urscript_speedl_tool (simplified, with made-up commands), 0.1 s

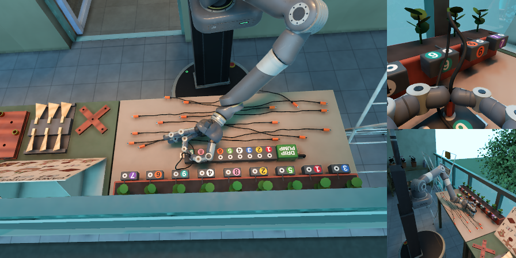R -79 944 309, -63 20 -75, -77 1 64, 0, tips 0 -14 156, 30 117 163, 0 9 158, -30 116 164. Base. Camera 1009, -6 91 41, 100 7 0

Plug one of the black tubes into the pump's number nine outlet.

speedl(in_tool([-0.029, 0.000, -0.001, 0.00, 0.00, 0.00]), a=5)
rq_move(255)
set_thumb([0.000, 0.000, 0.000])
set_index([0.000, -0.023, 0.019])
set_middle([0.000, 0.000, 0.000])
set_ring([0.000, -0.008, 0.013])
set_base([0.000, 0.000, 0.00])
